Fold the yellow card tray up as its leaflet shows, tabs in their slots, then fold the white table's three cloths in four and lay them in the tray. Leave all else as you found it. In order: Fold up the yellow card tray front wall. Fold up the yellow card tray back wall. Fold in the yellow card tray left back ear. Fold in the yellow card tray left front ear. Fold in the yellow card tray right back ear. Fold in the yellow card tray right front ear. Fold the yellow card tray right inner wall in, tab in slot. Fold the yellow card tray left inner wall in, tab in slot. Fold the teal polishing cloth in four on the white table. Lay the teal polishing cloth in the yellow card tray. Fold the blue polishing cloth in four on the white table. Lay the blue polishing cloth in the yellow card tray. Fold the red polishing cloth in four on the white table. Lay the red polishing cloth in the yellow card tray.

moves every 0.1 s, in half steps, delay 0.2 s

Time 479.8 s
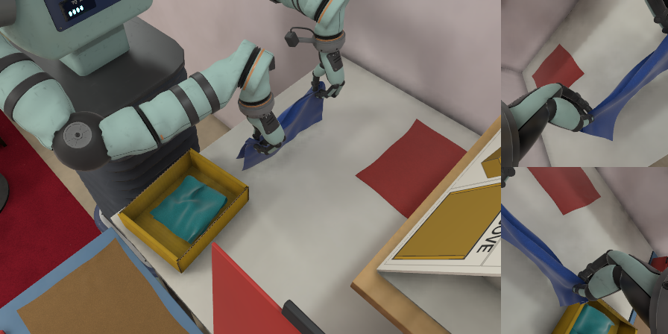C555 R504665380469591528568542439000t513528604i519539605m503538605e436620344 L536661416469591528433458561000t513464603i518452604m503451604e515637485

R480502517 L480498517504500505500
hold
L497496500
hold
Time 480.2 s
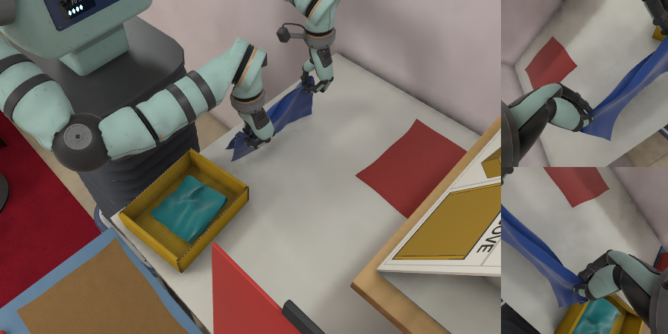C555 R499666385465588531566547441000t513528604i519539605m503538605e435621344 L531662421465588531434453559000t513464603i518452604m503451604e515635490

hold
R496496501
hold
hold
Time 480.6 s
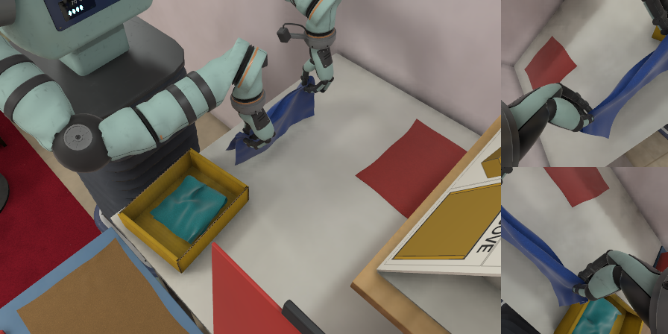C555 R499667385465588531566547441000t513528604i519539605m503538605e435621344 L531662421465588531434453559000t513465603i518452604m503451604e515635490

R485502510501500502500 L485500510501500502500
R475506520503500503500 L474504522
R471506525 L470504526501500502500
R471506525501498502500 L470504526503500503500e489506523
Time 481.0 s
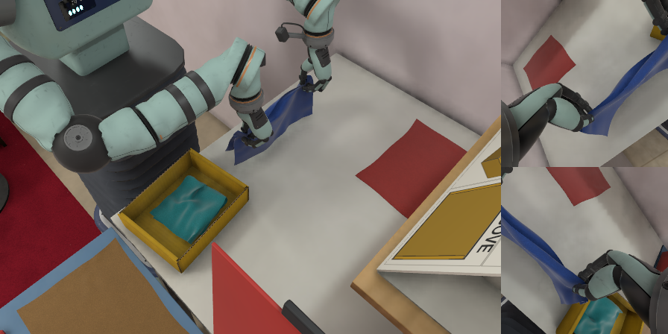C555 R498667386464588532565548441000t513528604i519539605m503538605e435621344 L529663423464588532435452559000t513465603i518452604m503451604e515635491

R471506525503498503500 L470506526e487508522
R473508521503500503500 L474508522503500503500e487506522
R488510508 L488510511e488508505
R500514494 L502516496
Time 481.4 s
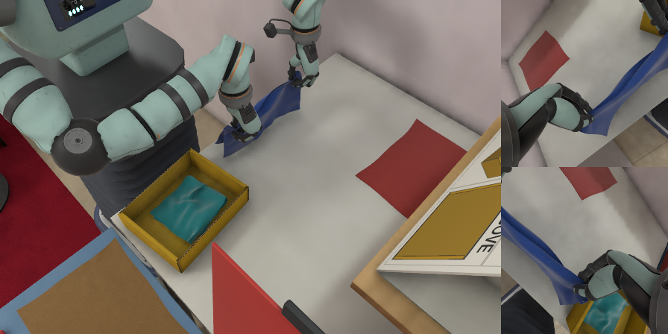C555 R492669392463587533565550442000t513528604i519539605m503538605e433623344 L523665429463587533436451558000t513464603i518452604m503451604e512636497

R506518489 L508518488
R508518488 L509518486
R511520485 L512520487
R511522485 L512520484
